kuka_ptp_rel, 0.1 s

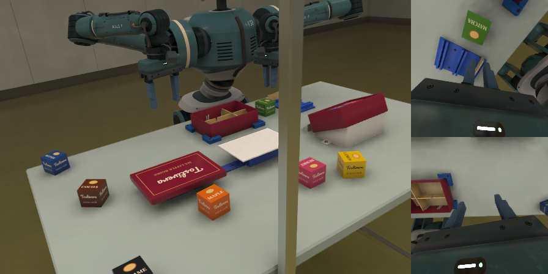R joints 8 109 5 117 113 -93 16, 330 -401 157, 0 0 -100, 20 -98 0, 66. L joints 107 23 -91 133 105 -84 34, 252 44 89, 0 -1 -100, -96 -27 0, 18. Torso joints 315. Base. Camera 1210 -765 469, -80 44 -42, 51 86 -8

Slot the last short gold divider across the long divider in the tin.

L: PTP_REL {A1 -0.44, A2 2.02, A3 0.50, A4 1.66, A5 -0.11, A6 -0.23, A7 -3.59}
